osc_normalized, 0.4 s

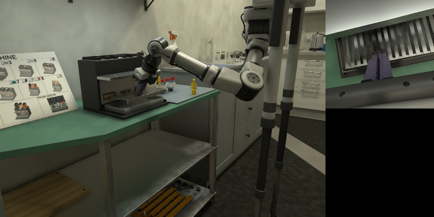R 580 441 891, 55 -4 -84, -1 -100 4, 3. Base. Camera -147 1172 1103, 61 -74 -27, -78 -63 -3

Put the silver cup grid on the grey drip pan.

[0.019, 0.114, -0.067, -0.026, 0.036, -0.004, 1.00, 0.000, 0.000, 0.000]
